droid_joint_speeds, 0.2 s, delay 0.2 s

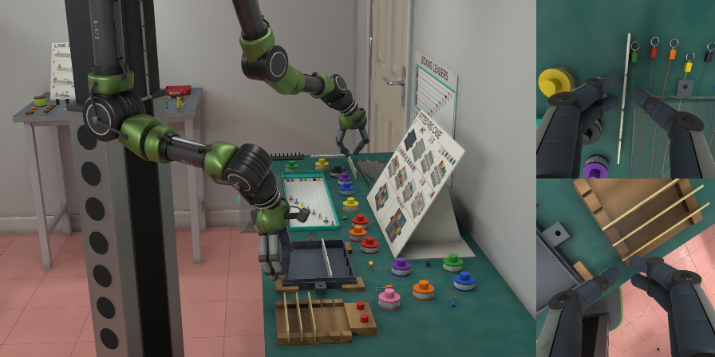R joints 2 -9 93 33 -78 74, 443 -192 80, 22 -14 -96, 5 -99 16, 10, tips 0 -14 145, 12 12 146, -12 13 146. L joints 79 15 59 34 -45 109, 208 743 59, -10 17 -98, 87 49 0, 12, tips 0 15 145, 12 -14 147, -12 -14 147. Torso joints 814. Base. Camera 1071 -1347 721, -47 83 -32, 87 48 -3

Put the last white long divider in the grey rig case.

[0.20, 0.12, -0.16, 0.04, 0.40, 0.84, 0.92, 0.000, 0.000, 0.000, 0.000, 0.000, 0.000, 0.000, 0.000, 0.000, 0.00, 0.00, 0.00, 0.00, 0.00, 0.00, 0.90, 0.000, 0.000, 0.000, 0.000, 0.000, 0.000, 0.000, 0.000, 0.000, 0.000, 0.000, 0.000, 0.00]
